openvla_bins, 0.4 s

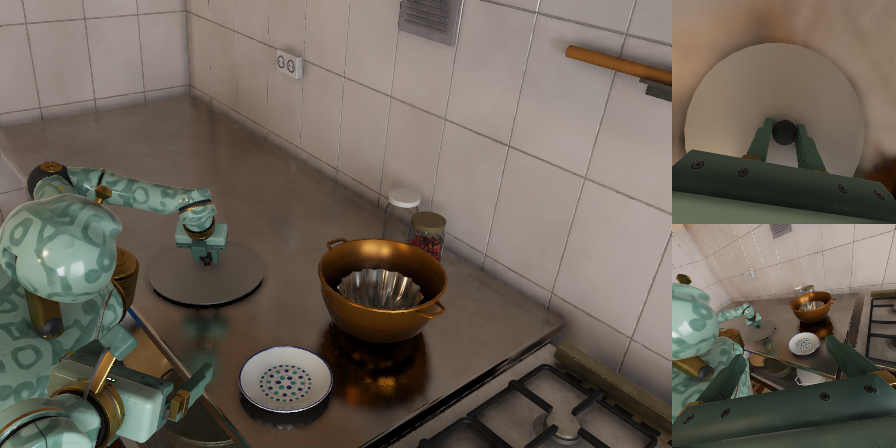R -207 156 732, 22 -18 96, 95 27 -16, 110. L -310 81 1522, -5 58 82, 100 6 2, 31. Camera 881, 7 -87 -49

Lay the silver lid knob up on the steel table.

128 128 128 128 128 128 255 128 129 129 129 128 128 135
